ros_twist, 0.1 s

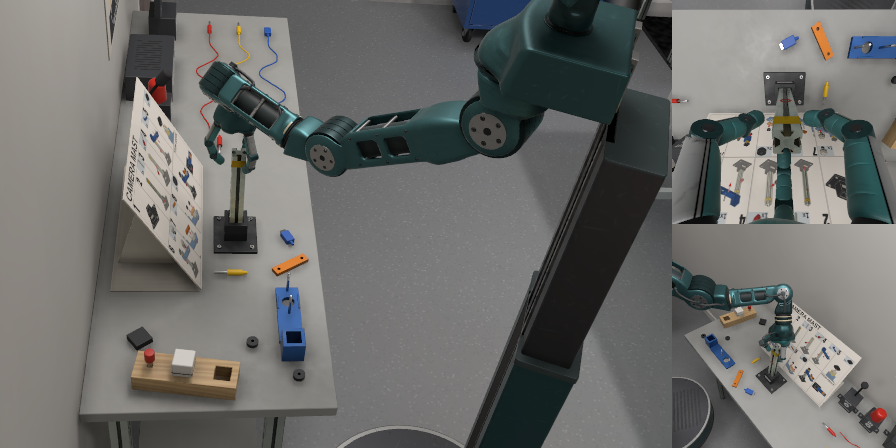R 591 -204 230, -3 -1 -100, 10 100 -1, 54, tips 0 -35 152, 30 17 152, -30 18 152. Base. Camera 74 1103 1360, 15 -72 -68, -94 -31 12

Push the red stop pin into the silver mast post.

twist: {linear: {x: -0.004, y: 0.030, z: 0.174}, angular: {x: 0.00, y: -0.01, z: 0.43}}
gripper: {position: 0.054}
thumb: {thumb_x: 0.000, thumb_y: 0.000, thumb_z: 0.000}
index: {index_x: 0.000, index_y: 0.000, index_z: 0.000}
middle: {middle_x: 0.000, middle_y: 0.000, middle_z: 0.000}
cmd_vel: {linear: {x: 0.000, y: 0.000}, angular: {z: 0.00}}
